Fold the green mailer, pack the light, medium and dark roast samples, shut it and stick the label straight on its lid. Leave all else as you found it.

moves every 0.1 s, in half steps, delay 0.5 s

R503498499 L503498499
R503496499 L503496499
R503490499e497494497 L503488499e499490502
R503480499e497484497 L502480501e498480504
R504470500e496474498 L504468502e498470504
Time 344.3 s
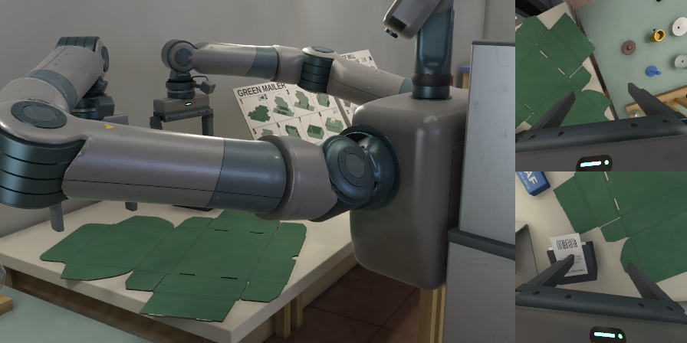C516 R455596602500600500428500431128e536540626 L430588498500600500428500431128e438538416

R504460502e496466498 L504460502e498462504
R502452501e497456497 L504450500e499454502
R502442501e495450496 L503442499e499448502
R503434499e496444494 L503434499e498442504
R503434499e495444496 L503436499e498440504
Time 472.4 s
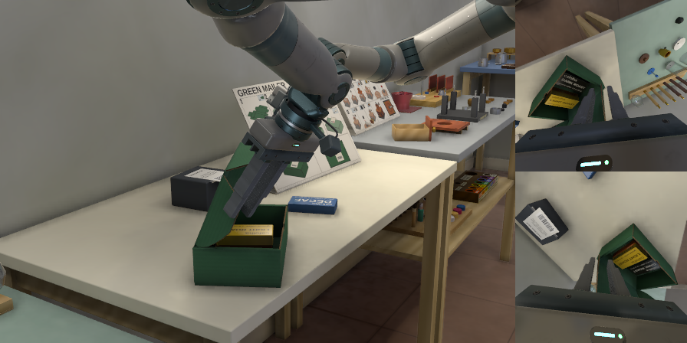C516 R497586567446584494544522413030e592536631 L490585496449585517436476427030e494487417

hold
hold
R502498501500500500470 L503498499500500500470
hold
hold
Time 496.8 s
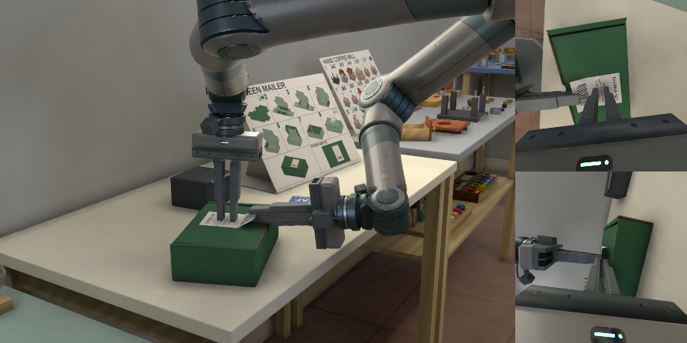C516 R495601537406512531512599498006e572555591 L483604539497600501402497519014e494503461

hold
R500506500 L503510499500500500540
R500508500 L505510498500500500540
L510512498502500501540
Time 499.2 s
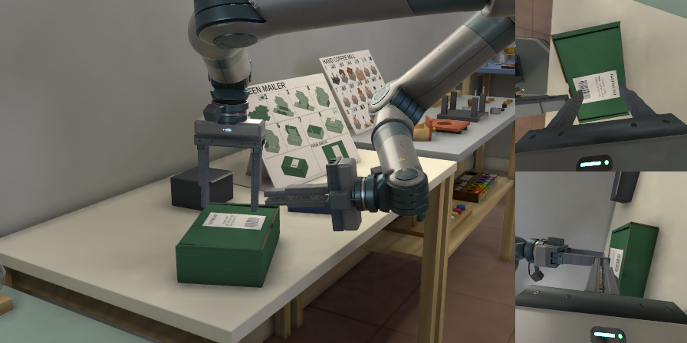C516 R502591536406512531512599498006e578559595 L484598539497600501402497519088e493499459

R503498499
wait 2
R516486498500500500540e515510505 L498486484
R531472494500500500540e529522509 L496472465
R546458490500500500540e548536511 L492454446
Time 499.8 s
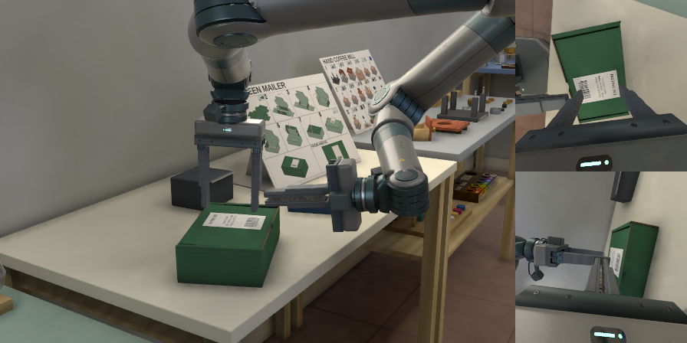C516 R502591535406512531512599498006e577559595 L484598539497600501402497519088e493499459

R555452490500500500521e558544507 L489442432
R553450489e560544503 L486436424
R547456493e553538500 L487436422
R530470496e534526498 L488444429
L491454443
L496472465
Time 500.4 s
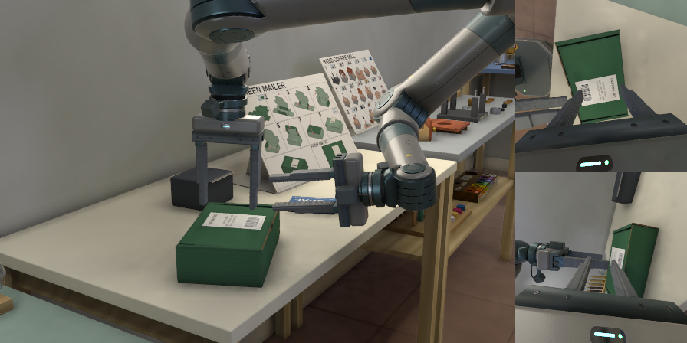C516 R505589535406512531512599498046e582562596 L484595536497600501402497519088e492496454

L498486484
L502494495
hold
hold
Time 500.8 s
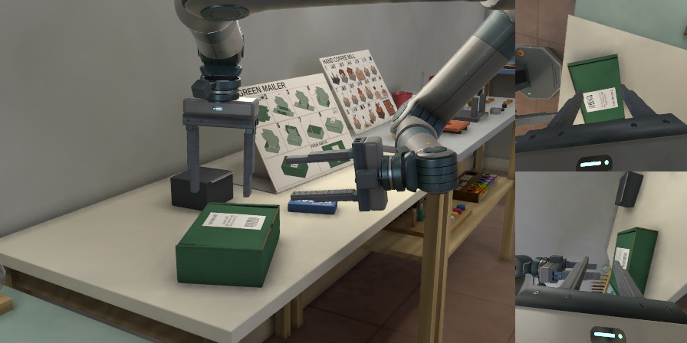C516 R514581533406513531513599497060e591569596 L481584521497600502402496519088e491489440

hold
hold
hold
hold
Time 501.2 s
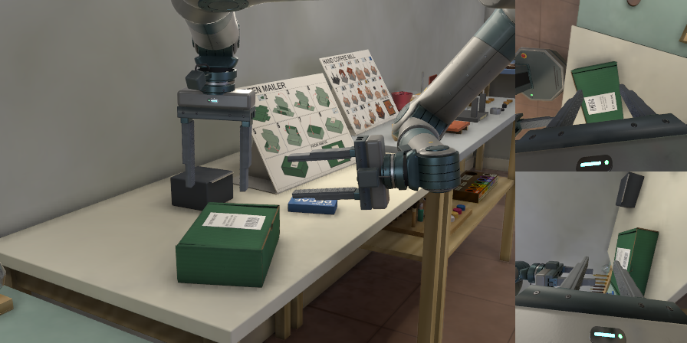C516 R514580533406513531512599498060e591569596 L480581517497600501402497519088e491487435

hold
hold
hold
hold
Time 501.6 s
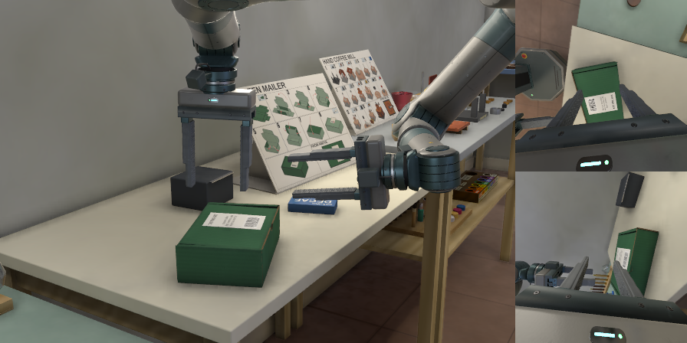C516 R514580533406512531512599498060e591569596 L480580517497600501402497519088e491487435

hold
hold
hold
hold
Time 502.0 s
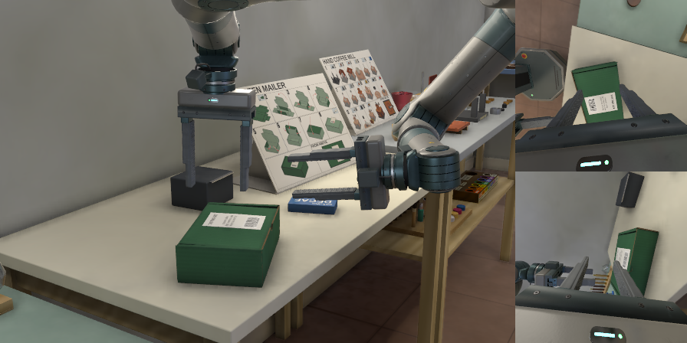C516 R514580533406512531512599498060e591569596 L480580517497600501402497519088e491487435

done
